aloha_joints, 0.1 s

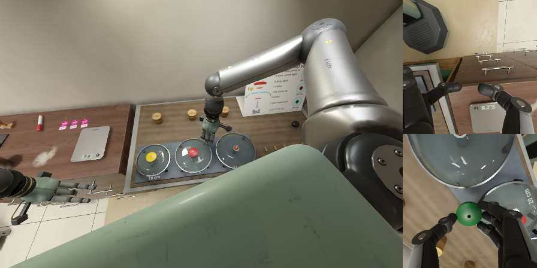R joints 97 42 -121 118 -64 -7 28, 430 -207 123, 0 1 -100, -70 71 0, 46, tips 0 -34 145, 23 23 146, 0 30 147, -23 20 146. L joints 106 82 -122 117 -74 -6 9, 383 442 157, 0 0 -100, 42 91 0, 27, tips 0 23 129, 23 -102 130, 0 -21 130, -23 -103 129. Torso joints 825. Base. Camera 115 -25 738, 47 -20 -86, -38 -92 0
[1.854, 1.434, -2.138, 2.042, -1.294, -0.099, 0.152, 0.21, 0.000, 0.023, 0.129, 0.023, -0.102, 0.130, 0.000, -0.021, 0.130, -0.023, -0.103, 0.129, 1.690, 0.737, -2.109, 2.053, -1.111, -0.129, 0.486, 0.37, 0.000, -0.034, 0.145, 0.023, 0.023, 0.146, 0.000, 0.030, 0.147, -0.023, 0.020, 0.146, 0.825, 0.000, 0.000, 0.000]

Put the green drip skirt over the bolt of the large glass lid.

[1.854, 1.434, -2.138, 2.042, -1.294, -0.099, 0.152, 0.21, 0.000, 0.023, 0.129, 0.023, -0.103, 0.129, 0.000, -0.022, 0.130, -0.023, -0.102, 0.129, 1.711, 0.873, -2.138, 2.168, -1.129, -0.172, 0.452, 0.25, 0.000, -0.029, 0.144, 0.023, 0.021, 0.146, 0.000, 0.028, 0.146, -0.023, 0.018, 0.146, 0.825, 0.000, 0.000, 0.000]
